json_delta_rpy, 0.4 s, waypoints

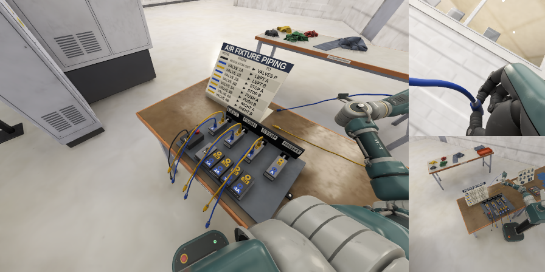R 184 -849 1130, -35 -85 -38, -12 -36 92, 2, tips 16 35 106, 19 59 109, 6 44 67, -10 40 61, -20 37 57. Base. Head -23 50. Camera 121 -36 1424, 59 -24 -77, -39 -92 0

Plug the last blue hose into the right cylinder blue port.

{"arm": {"position": {"x": 0.0, "y": 0.0, "z": 20.0}, "rotation": {"roll": -6.1, "pitch": -3.2, "yaw": -1.1}, "grip": 0.00, "thumb": {"thumb_x": 4.3, "thumb_y": 22.4, "thumb_z": -14.9}, "index": {"index_x": 4.9, "index_y": -23.5, "index_z": -17.7}, "middle": {"middle_x": 0.0, "middle_y": 0.0, "middle_z": -0.1}, "ring": {"ring_x": -0.2, "ring_y": 0.1, "ring_z": -0.2}, "little": {"little_x": 0.7, "little_y": 0.0, "little_z": 0.3}}, "base": {"forward": 0.0, "left": 0.1, "turn_left": 0.0}, "head": {"pan": 0.1, "tilt": -0.1}}
